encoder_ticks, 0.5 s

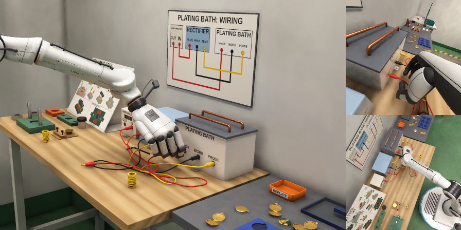R joints 20 28 85 -56 51 89, 729 -336 841, 35 1 -94, -1 -100 -1, 13, tips 25 42 155, 25 91 156, 9 62 105, -14 58 93, -30 56 83. Torso joints 318. Base. Camera -62 -1312 1323, 61 75 -26, 78 -62 2
2276,2367,3010,1416,2633,3059,13,25,42,155,25,91,156,9,62,105,-14,58,93,-30,56,83,318,0,0,2048

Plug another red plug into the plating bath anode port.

2273,2386,2993,1414,2634,3063,4,25,48,155,26,83,157,8,62,106,-14,57,94,-30,55,84,318,0,0,2048
